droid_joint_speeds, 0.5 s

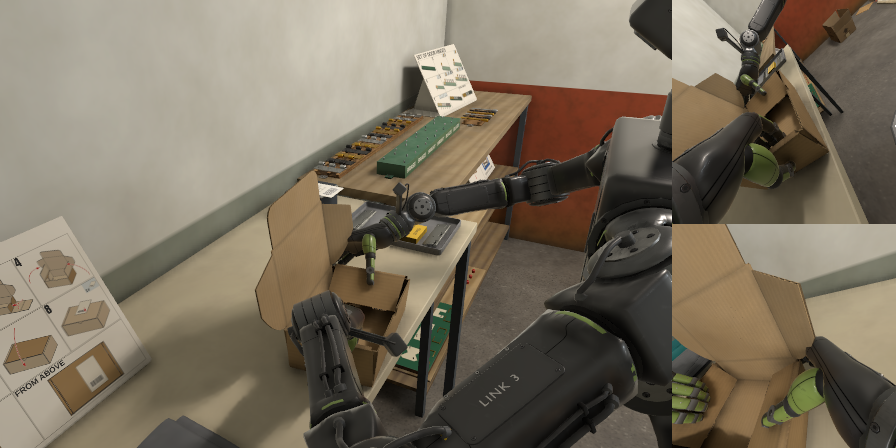R joints 43 47 -60 94 92 -25 36, 523 -83 74, -10 85 -51, 100 8 -4, 93, tips 14 -7 124, 21 100 125, 4 101 126, -12 100 122, -28 100 105. L joints 54 54 -71 111 87 -43 -39, 427 112 48, 17 -13 -98, -15 97 -16, 20, tips 15 -31 123, 21 -65 125, 4 -66 124, -13 -64 122, -27 -64 109. Torso joints 425. Base. Camera 113 716 638, 42 -79 -44, -88 -47 -2

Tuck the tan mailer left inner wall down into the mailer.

[0.00, 0.01, 0.00, 0.01, -0.01, 0.00, 0.01, 0.05, 0.002, 0.001, 0.000, 0.000, 0.000, 0.000, 0.000, 0.000, 0.000, 0.000, 0.000, 0.000, 0.000, 0.000, 0.000, -0.06, 0.03, 0.03, -0.01, 0.09, 0.08, -0.11, 1.00, -0.001, -0.013, -0.005, 0.000, 0.011, -0.002, 0.002, 0.010, -0.001, 0.001, 0.002, -0.001, 0.000, 0.004, 0.000, 0.000, 0.000, 0.000, 0.000]
